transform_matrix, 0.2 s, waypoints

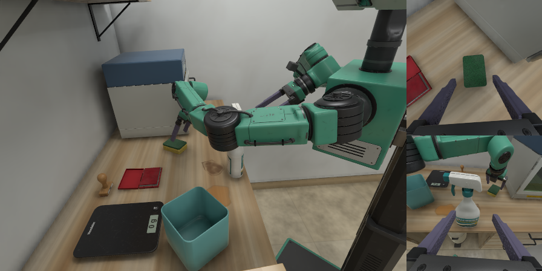R 314 85 228, 62 54 -58, 66 -75 0, 80. L 631 199 88, 46 9 -88, 20 -98 0, 80. Camera -11 706 536, 61 -62 -50, -73 -68 -6
right matrix: 0.432 0.658 0.616 0.314 0.382 -0.753 0.536 0.085 0.817 0.004 -0.577 0.228; gripper: 0.080
left matrix: 0.866 0.198 0.460 0.631 0.174 -0.980 0.095 0.199 0.469 -0.002 -0.883 0.088; gripper: 0.080

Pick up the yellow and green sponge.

right matrix: 0.432 0.658 0.616 0.315 0.382 -0.753 0.536 0.085 0.817 0.004 -0.577 0.227
left matrix: 0.866 0.198 0.460 0.639 0.174 -0.980 0.095 0.199 0.469 -0.002 -0.883 0.073
